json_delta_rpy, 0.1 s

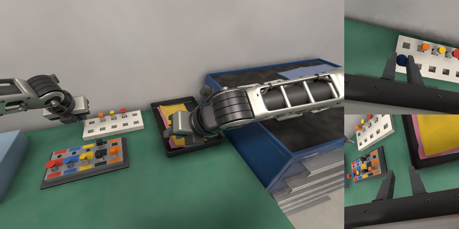R 411 -139 130, 56 32 -76, -5 -91 -42, 29. L 636 136 94, 55 -3 -84, -5 -100 0, 20. Base. Head -20 40. Camera 120 -29 466, 72 -26 -64, -34 -94 0

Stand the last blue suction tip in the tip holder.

{"left": {"position": {"x": -15.3, "y": 5.4, "z": -0.1}, "grip": 0.00}}
